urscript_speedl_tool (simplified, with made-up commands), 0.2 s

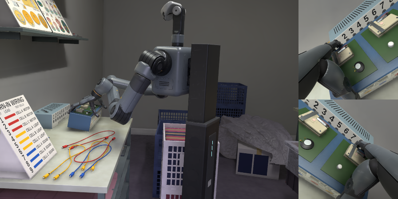R -359 405 2097, -4 100 1, -100 -4 1, 96, tips 17 -32 110, 33 138 100, 6 136 107, -21 136 100. L -363 403 1832, -3 100 2, 100 3 -2, 96, tips 16 25 114, 33 -138 99, 6 -136 104, -21 -136 99. Base. Camera 1307, 1 16 99, 100 -4 0

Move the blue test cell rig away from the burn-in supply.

right: speedl(in_tool([0.000, -0.084, 0.002, 0.00, 0.00, 0.00]), a=5)
right: rq_move(0)
right: set_thumb([0.000, 0.000, 0.000])
right: set_index([0.000, 0.000, 0.000])
right: set_middle([0.000, 0.000, 0.000])
right: set_ring([0.000, 0.000, 0.000])
left: speedl(in_tool([-0.003, 0.085, -0.001, 0.00, 0.00, 0.00]), a=5)
left: rq_move(0)
left: set_thumb([0.000, 0.000, 0.000])
left: set_index([0.000, 0.000, 0.000])
left: set_middle([0.000, 0.000, 0.000])
left: set_ring([0.000, 0.000, 0.000])
set_base([0.000, 0.000, 0.00])
